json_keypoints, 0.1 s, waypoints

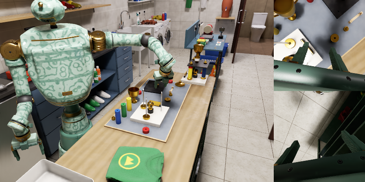R 374 -235 806, 0 0 -100, 0 100 0, 110. L 288 564 1034, -44 3 -90, 5 100 1, 55. Base. Camera 1295 78 1581, -84 27 -46, 32 95 -3
{"right": {"points": [373.6, -234.7, 926.4, 373.6, -299.6, 806.4, 373.6, -169.6, 806.4]}, "left": {"points": [340.8, 560.6, 1141.3, 289.6, 601.3, 1034.0, 285.7, 526.8, 1033.6]}, "base": [0.0, 0.0, 0.000]}

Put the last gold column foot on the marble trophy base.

{"right": {"points": [374.1, -234.8, 926.7, 374.1, -299.7, 806.7, 374.1, -169.7, 806.7]}, "left": {"points": [329.6, 577.0, 1124.6, 278.6, 620.1, 1017.3, 274.3, 540.9, 1016.8]}, "base": [0.3, -0.2, 0.000]}
